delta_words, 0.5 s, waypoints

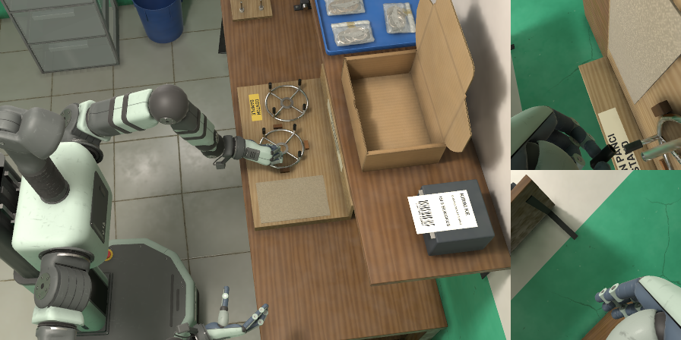R -65 1387 383, 42 -10 90, 91 11 -41, 81, tips 13 -10 103, 18 89 104, 3 90 105, -11 90 102. L 18 1524 855, 64 52 57, -73 16 67, 0, tips 15 -30 90, 15 -50 91, 6 -36 58, -8 -35 51. Base. Camera 1634, -3 89 46, 100 3 0

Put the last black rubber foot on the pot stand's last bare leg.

R right 0 tipaway 0 L left 21 down 1 away 5 tipaway 15 cw 6 tipright 9 open 1t500498499i500501500m500500500r500500501 B500500500
